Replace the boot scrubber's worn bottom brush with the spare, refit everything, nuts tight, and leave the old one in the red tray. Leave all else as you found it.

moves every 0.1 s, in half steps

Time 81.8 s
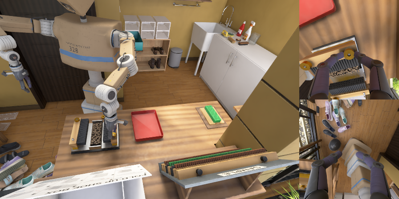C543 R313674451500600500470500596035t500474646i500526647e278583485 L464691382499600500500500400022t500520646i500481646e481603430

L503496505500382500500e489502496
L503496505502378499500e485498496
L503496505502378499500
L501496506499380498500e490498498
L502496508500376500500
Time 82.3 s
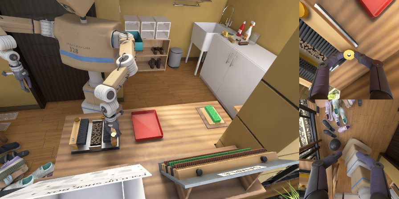C543 R313674451500600500470500595035t500474646i500526647e277583485 L464691381500600500590500456022t500519646i500481647e480603430

L502496508500378500500e490500498
L502496508500382500500e491500496
L502496508500378500500e493500499
L501496506500378500500e487502497
L501496506500376500500
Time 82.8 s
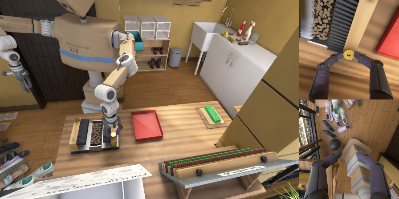C543 R313674451500600500470500595035t500474646i500526647e277583485 L464691381500600500579500561022t500519646i500481647e480602430

L499496507500380500500e488504499
L499496507500380500500
L499496507500380500500e491500500
L499496507500380500500
L500496504500386500500
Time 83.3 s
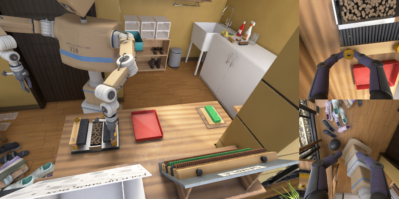C543 R313674451500600500470500595035t500474646i500526647e278583485 L464691382500600500481500598022t500519646i500481647e480603430

L500496504500430500500
L500496504498474501500
hold
L500496504500500500500
hold
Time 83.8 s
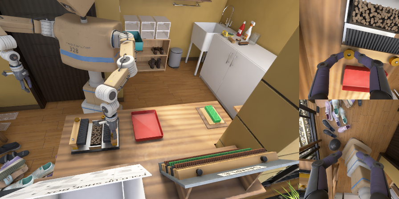C543 R313674451500600500470500595035t500474646i500526647e278583485 L464691382500600500461500592022t500519646i500481647e480605430

hold
L500496504500502500500t500489496i500516494
L500496504500506500500t500496499i500505499
L500496504500510500500t500501500i500499500
L501496506500520500500t500503500i500497500
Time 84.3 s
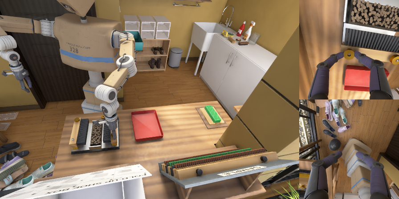C543 R313674451500600500470500595035t500474646i500526647e278583485 L464691382500600500466500594025t500521646i500479647e479605430

L501496506500558500500t500504500i500496500e496486500
L501498506500598500500
L501498506500620500500
L500498504500624500500
L502496504500620500500
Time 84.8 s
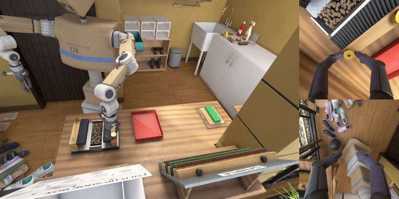C543 R313674451500600500470500595035t500474646i500526647e278583485 L464691382500600500556500583032t500525646i500476647e480600430

L503498505501622502500
L502496504501622502500
L502498504500620500500e490502498
L500496504500620500500e491512500
L501498506500622500500
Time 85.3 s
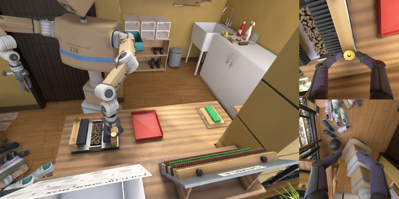C543 R313674451500600500470500595035t500474646i500526647e278583485 L464691382500600500599500486032t500525646i500476647e480599430

L502498504500622500500e490502498
L502496504500620500500e490506498
L500498504500622500500e490508498
L502498504500624500500e490504498
L502498504500624500500e490502498
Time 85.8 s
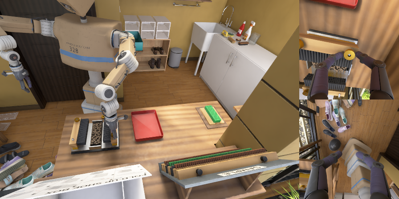C543 R313674451500600500470500596035t500474646i500526647e278583485 L464691382500600500530500405032t500525646i500476647e480598430

L500496504500620500500e491506500
L500496504500620500500
L502498504500622500500e492502497
L502496504500622500500e492508497
L503498505500622500500
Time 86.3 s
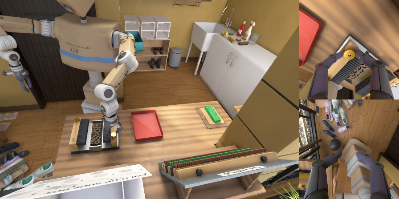C543 R313674451500600500470500596035t500474646i500526647e278583485 L464690382500600500428500431032t500525646i500476647e480598430

L502498504500624500500e492504497
L500498504501622502500e492506497
L500496504501622502500
L502496504500616500500e492496497
L502498504500574500500
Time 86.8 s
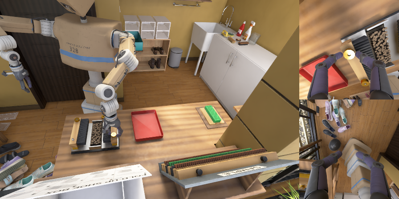C543 R313674451500600500470500595035t500474646i500526647e278583485 L464691382500600500404500529032t500525646i500476647e480597430

L502498504
hold
L500496504500500500500
hold
Lt500494500i500506500
hold
L502498504498498501500t500494500i500506500
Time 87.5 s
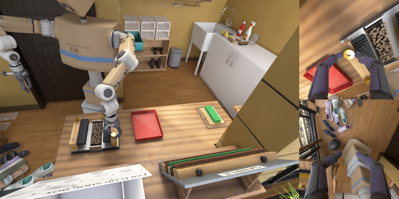C543 R313674451500600500470500595035t500474646i500526647e278583485 L464691382500600501406500534025t500521647i500479647e480597430

L502498504498494501500t500497499i500504499
L502498504500490500500t500492497i500512496
L502498504500486500500t500487495i500518493
L502498504500474500500t500485494i500520491
L502498504500436500500i500521491
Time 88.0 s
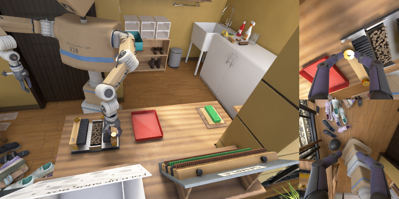C543 R313674451500600500470500596035t500474646i500526647e278583485 L464691382500600500403500522022t500520646i500481647e480597430

L500496504500400500500i500520492
L500496504500384500500
L502496504500380500500
L502496504499378498500
L503496505499380498500
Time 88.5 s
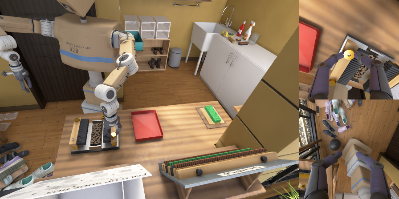C543 R313674451500600500470500595035t500474646i500526647e278583485 L464691382500600500430500428022t500520646i500481646e480602430

L503496505500380500500e491504500
L503496505500380500500
L503496505500376500500e490498498
L503496505500380500500
L503496505500380500500e490500498
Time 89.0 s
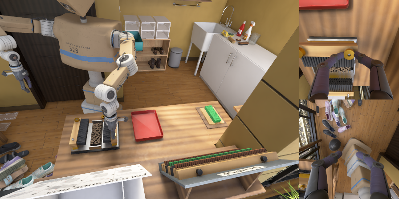C543 R313674451500600500470500595035t500474646i500526647e278583485 L464691381500600500533500406022t500520646i500481647e480603430

L503496505500380500500
L502496508500378500500e494498501
L502496508500380500500e494498501
L501496506500380500500e489500496
L501496506500380500500
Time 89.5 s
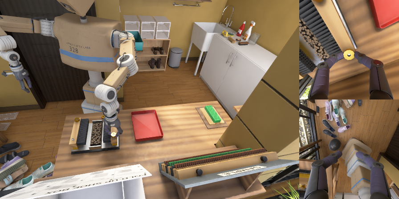C543 R313674451500600500470500595035t500474646i500526647e278583485 L464691381500600500599500488022t500519646i500481647e481602430

L501496506500380500500e488504499
L501498506500380500500e487498497
L501498506500378500500
L501496506500376500500e490502503
L501496506500380500500e490498498
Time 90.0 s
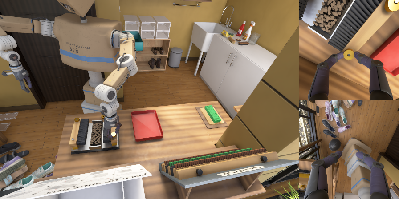C543 R313674451500600500470500595035t500474646i500526647e278583485 L464691382500600500555500584022t500519646i500481647e480603430

L501496506500380500500e490498498
L501498506498378501500
L500496504498386501500
L501494506500428500500
L501492506500472500500
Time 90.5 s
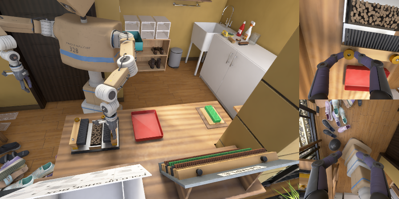C543 R313674451500600500470500595035t500474646i500526647e278583485 L464690382500600500463500593022t500519646i500481647e480604430

L500492504
hold
hold
hold
L496486511500510500500
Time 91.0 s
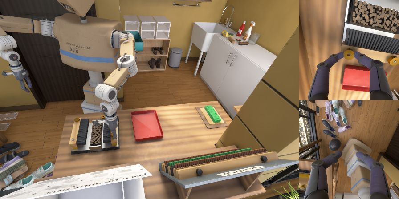C543 R313674451500600500470500595035t500474646i500526647e278583485 L464689382500600500461500592022t500519646i500481647e481604430

L487476518500524500500e505474502
L470482535500548500500e513468503
L456492551500572500500
L447498560500588500500
L444500562502596499500
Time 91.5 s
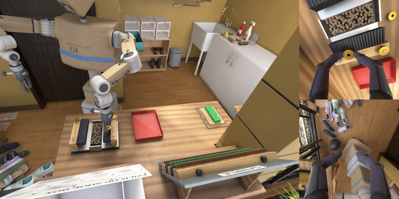C543 R313674452500600500470500596035t500474646i500526647e278583485 L453687392500600499519501598022t500518646i500480647e485598431

L440500563503600501500
L442502563503600501500e479486497
L442502563501600502500e474482497
L442500563501598502500
L442500563500598500500
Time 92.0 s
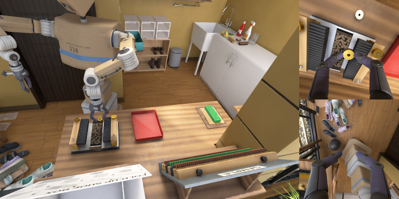C543 R313674451500600500470500595035t500474646i500526647e278583485 L435688410500600499594500535022t500518646i500480647e479593430

L440500563500600500500
L442502563502598499500
L444500562502598499500
L444500562503600501500
L444504559503596501500
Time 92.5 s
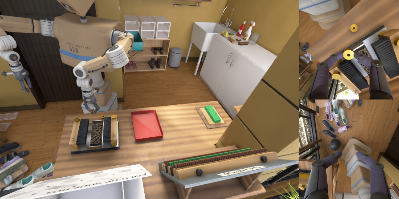C543 R313674451500600500470500595035t500474646i500526647e278583485 L421689425500600500589500454022t500518646i500480647e469592430

L453524550500580500500
L464550540501562502500
L479576526501538502500
L493594513500518500500
L502584504e476558505
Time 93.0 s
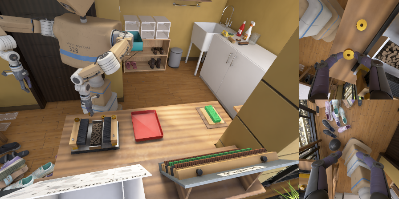C543 R313674451500600500470500596035t500474646i500526647e278583485 L414708432501600501564500423022t500518646i500480647e457603431

L503564501
L503542501499500503500
L504526503
L503510501
hold
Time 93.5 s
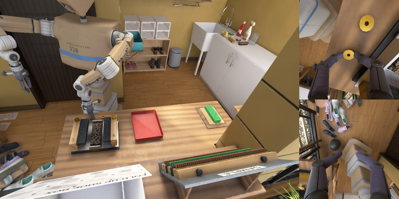C543 R313674452500600500470500595035t500474646i500526647e278583485 L414716432500600500563500423022t500518646i500480647e455610432

hold
R506498499500510500500t500499500i500501500 Lt500490497i500516495
R511498495500522500500 Lt500497499i500506499
R520500490500540500500 Lt500501500i500499500
R526500485500556500500 L503494501t500503500i500497500
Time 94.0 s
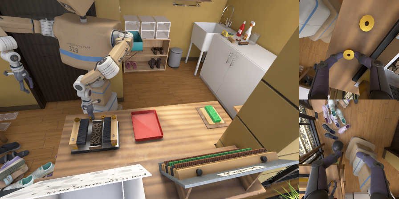C543 R316675450500600500492500600037t500473646i500527647e279583483 L414716432500600500564500423025t500520646i500478647e455610432

R532500479500570500500 L503470501t500504500i500495500
R536502478500578500500e535494467 L503444501500504500500t500507500i500493500
R536502478500582500500e538490468 L502426499500522500500i500496500
R537500475498586501500 L502420495500542500500
R538502477500586500500 L499436489500564500500
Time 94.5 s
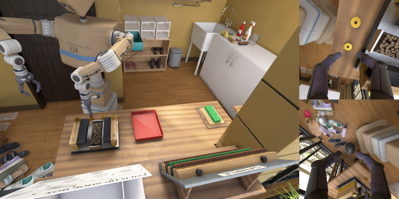C543 R325676443500600500561500579037t500473646i500527647e287583475 L414700430499600500546500411038t500528646i500473647e457599431

R536502478500582500500 L500460487499582498500
R537502475500586500500e535506471 L498470483499596498500e484460508
R535502476498584501500e539496474 L498476483502598499500e482464509
R535502476498582501500e537502475 L498478483502598499500e487468509
R538502477500584500500e535512476 L501478484500600500500e496480504
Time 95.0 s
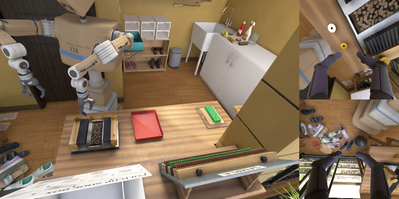C543 R334677436500600500599500515037t500473646i500527647e296585468 L413694426500600500461500408039t500528646i500473647e454588432

R538502477500586500500e538512477 L500476482500600500500e504492500
R536502478500586500500e538504479 L500478482500600500500e503494501
R537502475498586501500e539506480 L498478483500602500500e500494500
R537502475498584501500e537514479 L498476483500600500500e497488504
R536502478500584500500e540510482 L499478485500600500500e499488503
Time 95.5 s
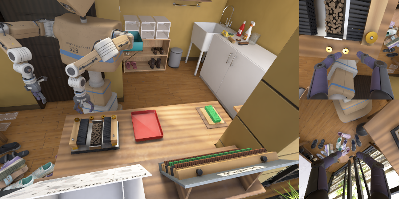C543 R343678429500600501580500440037t500473646i500527647e306587463 L412688420500600500403500476039t500528646i500473647e455585433

R536502478499584498500e541506484 L499478485500600500500e496488504
R535502476498582501500e539512485 L498478483500598500500e495492503
R535502476498584501500e544510485 L498476483500600500500e493492504
R534502479498582501500e545510487 L498478483500600500500e496494502
R530502480500574500500e539514489 L499478485500598500500e493492504
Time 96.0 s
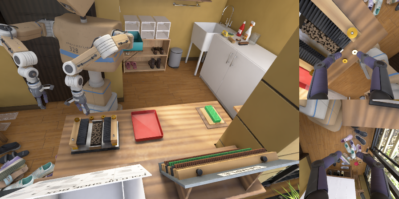C543 R353680422500600500517501401037t500473646i500527647e317589459 L412683415500600500422500562039t500528646i500473647e454582434

R524500486499554498500 L498480487500584500500
R516498492498538501500 L500484491500566500500
R509498496498524501500 L499488494500544500500
R506500499500516500500 L501492497500526500500
R503498501500510500500 L501496502500512500500
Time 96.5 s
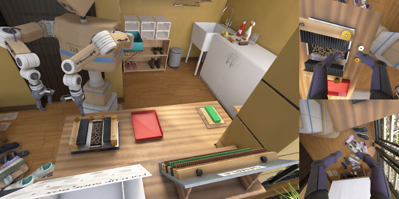C543 R356680420500600501488501401037t500473646i500527647e322592457 L412680413500600500458500591039t500528646i500473647e453578435

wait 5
R500498504
hold
hold
hold
B501501504
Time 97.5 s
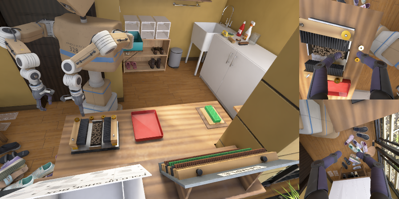C543 R356680420500600500488500401037t500473646i500527647e322592457 L412680413500600500458500591039t500528646i500473647e453578435

B502506517
B503512535
B503517550
R508496503 L507498501 B504520559
B505521563
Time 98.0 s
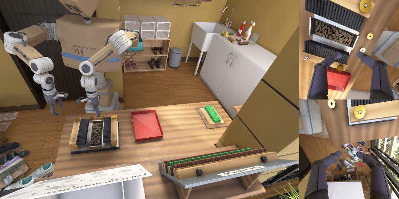C543 R381680411500600500504500400037t500473646i500527647e339592444 L436680413500600500444500583039t500528646i500473647e471578440

B505520562
B504518553
B503513538
B501506519
hold
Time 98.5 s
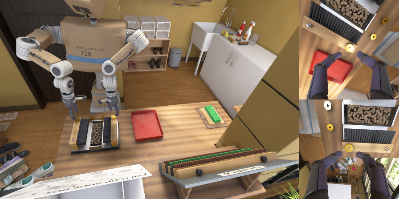C543 R403680406499600500518500402037t500473646i500527647e359592432 L458680416500600500433500574039t500528646i500473647e490578450

hold
hold
hold
hold
hold
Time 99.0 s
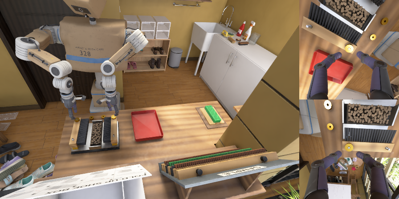C543 R402680406500600500518500402037t500473646i500527647e359592432 L457680416500600500433500574039t500528646i500473647e490578450

hold
R499510503500480500500 L499508503500522500500
R501524502500460500500 L500522504500544500500
R502534504500462500500 L502532504500544500500
R500536504499474498500 L502536504500530500500
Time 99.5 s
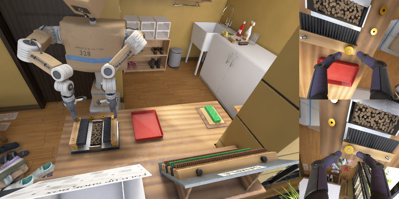C543 R403686406500600500539501408037t500473646i500527647e360594432 L457686416500600500454500589039t500528646i500473647e489580449

R500534504 L499536503500516500500
R499528503 L499528503
R499516503 L499516503
R499502503 L502504504
hold
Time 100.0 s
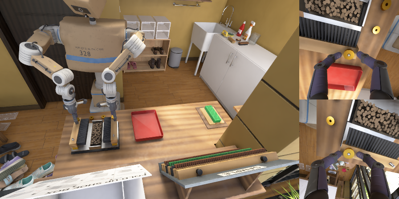C543 R402691406500600500542500409037t500473646i500527647e360598431 L457691416500600500458500591039t500528646i500473647e487584448

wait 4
L500496500
hold
hold
hold
Rt500505500i500494500 Lt500495500i500506500
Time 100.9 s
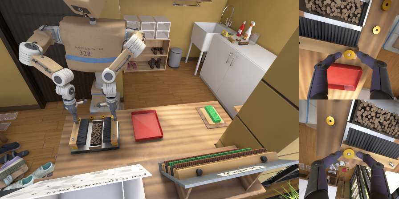C543 R403691406500600500542500409037t500473646i500527647e360598431 L458691416500600500458500591038t500528646i500473647e487584448

hold
Rt500505500i500494500 Lt500495500i500506500
Rt500505500i500494500 Lt500495500i500506500
Rt500505500i500494500 Lt500495500i500506500
Rt500505498i500491497 Lt500499499i500502499
Rt500516493i500475489 Lt500489496i500518493
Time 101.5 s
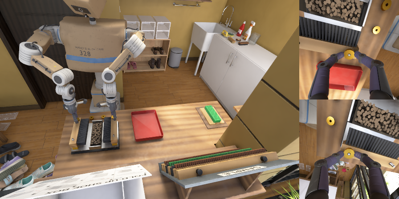C543 R402691406500600500542500409024t500479646i500520647e360598431 L457691416500600500458500591025t500521647i500480648e487584448

Rt500526487i500462478 Lt500478490i500533483
Rt500529485i500459475 Lt500470485i500542475
Ri500459475
R500496504500494500500 L500496504500496500500
R500496504500482500500 L502496504500484500500
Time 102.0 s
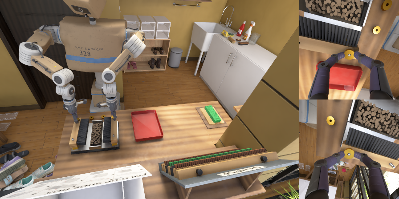C543 R402691406500600500544500410021t500481645i500518646e360598431 L458691416500600500456500590021t500520645i500482646e487585448

R502496504500466500500t500528486 L502496504500466500500
R502496504500448500500 L500496504498448501500
R502496504500426500500e513484503 L500496504498426501500
R500496504498400501500 L500496504500400500500e521538494
R500496504498386501500 L500496504500384500500
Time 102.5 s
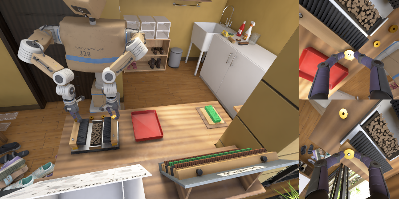C543 R403691406500600500586500449021t500481645i500518646e362594432 L458691416500600500414500552021t500519645i500482646e491589447

R500496504500384500500 L500498504500380500500
R500494504500382500500e508492503 L500496504500380500500
R500496504500380500500e504504500 L500496504500376500500
R500496504500380500500 L500496504500376500500
R500496504500382500500e507502501 L499496503500380500500e502518499
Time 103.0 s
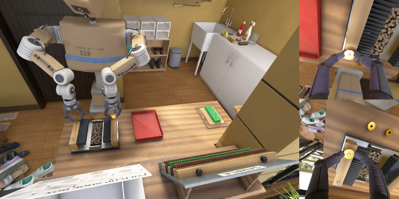C543 R403691406501600500585499552021t500481645i500518646e363591433 L458691416500600500416500446021t500519645i500482646e495597447

R500494504500380500500e504506500 L499496503500378500500
R497496504500380500500e504508500 L499496503499378498500e496512500
R499496503498380501500e507502501 L499496503499378498500e495504498
R499494503498382501500e505500502 L499496503498380501500e498500501
R499496503500382500500e504504500 L499496503498378501500e498500501
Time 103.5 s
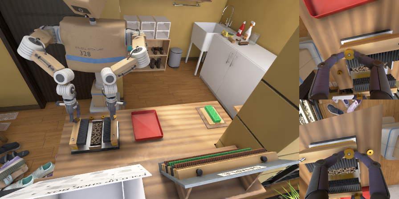C543 R403691406500600500492500600021t500481645i500518646e363591433 L458691416500600500512500401021t500519645i500482646e496598447

R499496503500382500500e502506499 L499496503500378500500e495502498
R499496503500382500500e504502500 L499496503500378500500e495498498
R499496503500380500500e504500500 L499496503500378500500e497500499
R499496503499378498500e503502501 L501496502500376500500e496504500
R499496503499382498500e502502499 L501496502499380498500e496502500
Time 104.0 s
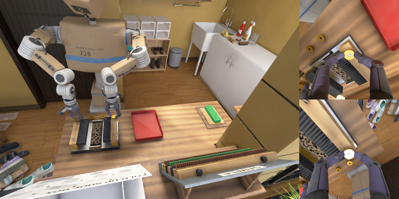C543 R403691407500600501408500538021t500481645i500518646e364591433 L458691416500600500595501468021t500519645i500482646e496599447

R499496503498384501500e502506499 L501496502499380498500e493502499
R501496502498384501500 L502496504500380500500e499504498
R501496502500382500500e503502501 L502496504500380500500e496502500
R501494502500380500500 L502496504500378500500e497500499
R501496502502380499500 L502496504499378498500e495500498
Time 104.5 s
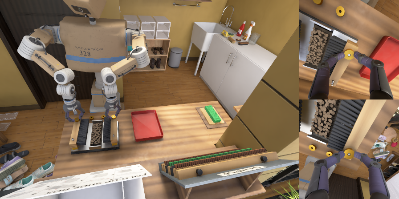C543 R403691406500600500423500437021t500481645i500518646e364590433 L457691416500600500571500571021t500519645i500482646e496599446

R501496502500378500500 L502496504499376498500
R501494502499408498500 L502496504500406500500
R502496504499454498500 L502498504498452501500
L500498504500486500500
hold
